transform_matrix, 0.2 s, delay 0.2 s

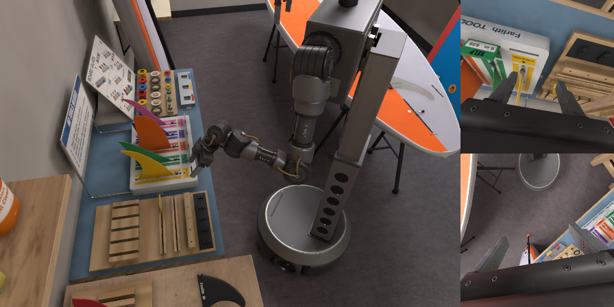R 301 -94 508, 0 0 -100, 0 100 0, 110. L 421 465 97, 44 33 -83, -60 80 -1, 70. Base. Camera -126 1166 1105, 32 -60 -73, -89 -46 -1
right matrix: -1.000 0.001 0.000 0.301 0.001 1.000 0.000 -0.094 0.000 0.000 -1.000 0.508; gripper: 0.110
left matrix: -0.663 -0.603 0.444 0.421 -0.504 0.798 0.330 0.465 -0.553 -0.006 -0.833 0.097; gripper: 0.070
base: 0.000 0.000 0.000

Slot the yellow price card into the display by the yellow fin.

right matrix: -1.000 0.001 0.000 0.302 0.001 1.000 0.001 -0.096 0.000 0.001 -1.000 0.507
left matrix: -0.656 -0.609 0.445 0.427 -0.502 0.793 0.345 0.563 -0.563 0.002 -0.827 0.084
